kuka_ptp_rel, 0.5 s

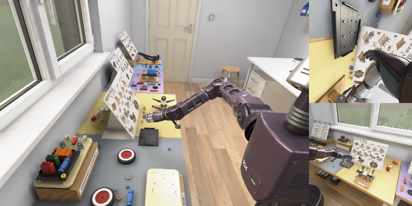R joints 0 88 -30 110 9 -56 24, 413 -528 91, 5 -84 -54, 96 19 -20, 81, tips 12 -24 95, 18 102 95, 3 103 96, -11 104 93, -24 101 75. Torso joints 614. Base. Camera 410 393 734, 2 -86 -50, -100 -5 3

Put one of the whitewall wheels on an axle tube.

PTP_REL {A1 17.23, A2 -15.16, A3 4.79, A4 -5.01, A5 33.53, A6 -1.38, A7 -14.19}
SET_thumb({thumb_x 0.1, thumb_y 0.8, thumb_z 1.3})
SET_index({index_x 0.0, index_y 1.2, index_z 0.1})
SET_middle({middle_x 0.0, middle_y 1.4, middle_z -0.4})
